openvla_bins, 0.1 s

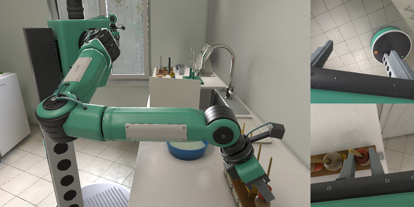R 260 206 512, 59 77 26, -4 35 -93, 25. L -312 -428 1659, 1 93 36, 55 29 -78, 110. Base. Camera 1409, -1 -93 -36

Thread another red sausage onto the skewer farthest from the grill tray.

128 128 128 128 128 128 55 128 128 128 128 128 128 255 128 128 128
